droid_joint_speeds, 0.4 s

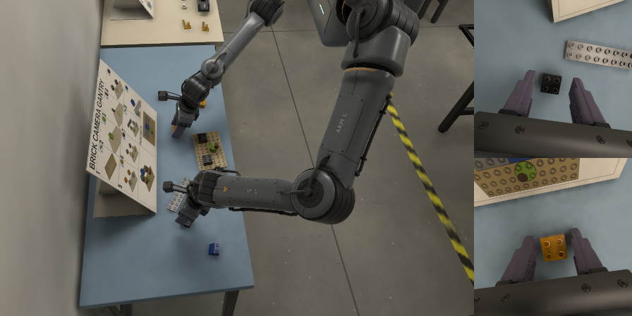R joints 13 12 -51 71 -1 -57 -128, 453 -67 21, 36 0 -93, 0 -100 0, 49. L joints 31 53 -75 87 -29 -25 -109, 432 292 62, 30 -16 -94, -46 -89 0, 49. Torso joints 642. Base. Camera 414 840 1127, -12 -57 -82, -99 11 7

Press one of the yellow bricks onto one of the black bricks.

[0.00, 0.00, 0.00, 0.00, 0.00, 0.00, 0.00, 0.79, 0.00, 0.00, 0.00, 0.00, 0.00, 0.00, 0.00, 0.48, 0.000, 0.000, 0.000, 0.000]
